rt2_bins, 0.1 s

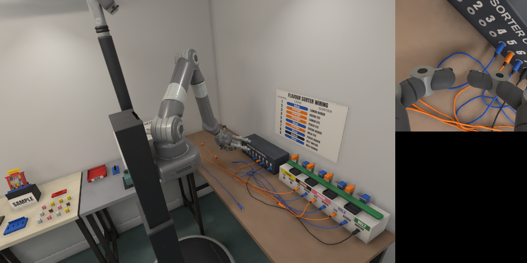R 525 193 119, 54 -5 -84, 49 -79 36, 13, tips 0 -19 158, 30 125 157, 0 17 160, -30 124 157. Base. Camera -148 -779 882, 36 82 -45, 88 -46 -14

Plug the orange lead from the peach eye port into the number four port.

0 121 136 127 131 130 141 233 128 128 128 128 128 128 128 128 128 128 128 128 128 128 128
